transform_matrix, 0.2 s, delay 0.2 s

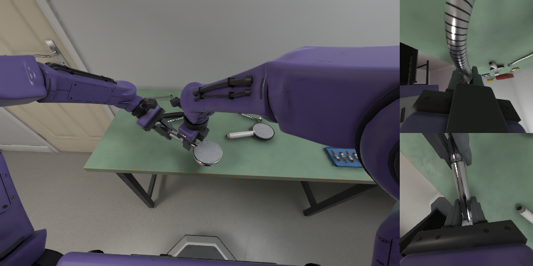R 444 55 100, 11 18 -98, 86 -52 1, 24. L 496 135 86, -15 -66 -73, 83 -49 27, 24. Camera 128 3 522, 65 3 -76, 5 -100 0
right matrix: 0.505 0.855 0.115 0.444 0.837 -0.518 0.179 0.055 0.212 0.006 -0.977 0.100; gripper: 0.024
left matrix: 0.541 0.827 -0.153 0.496 0.563 -0.491 -0.665 0.135 -0.625 0.273 -0.731 0.086; gripper: 0.024

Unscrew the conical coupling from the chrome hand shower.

right matrix: 0.499 0.860 0.110 0.444 0.841 -0.511 0.179 0.054 0.210 0.003 -0.978 0.100; gripper: 0.000
left matrix: 0.301 0.848 -0.435 0.491 0.715 -0.503 -0.486 0.138 -0.631 -0.165 -0.758 0.084; gripper: 0.036
